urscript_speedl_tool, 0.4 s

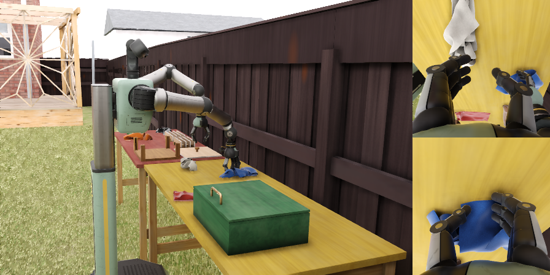R 156 616 2277, 2 100 2, 69 -3 72, 38, tips 0 -29 145, 23 27 147, 0 27 147, -23 27 147. L -32 452 2398, -1 100 0, 100 1 7, 40, tips 0 29 145, 23 -28 147, 0 -28 146, -23 -27 146. Base. Camera 634, 0 18 98, 100 -1 0

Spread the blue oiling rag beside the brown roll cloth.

speedl(in_tool([0.001, 0.000, 0.000, 0.00, 0.00, 0.00]), a=5) # right
rq_move(186) # right
set_thumb([0.000, 0.008, 0.000]) # right
set_index([0.000, -0.010, 0.000]) # right
set_middle([0.000, -0.010, 0.000]) # right
set_ring([0.000, -0.010, 0.000]) # right
speedl(in_tool([0.000, 0.000, 0.000, 0.00, 0.00, 0.00]), a=5) # left
rq_move(175) # left
set_thumb([0.000, 0.000, 0.000]) # left
set_index([0.000, 0.000, 0.000]) # left
set_middle([0.000, 0.000, 0.000]) # left
set_ring([0.000, 0.000, 0.000]) # left
set_base([0.000, 0.000, 0.000])
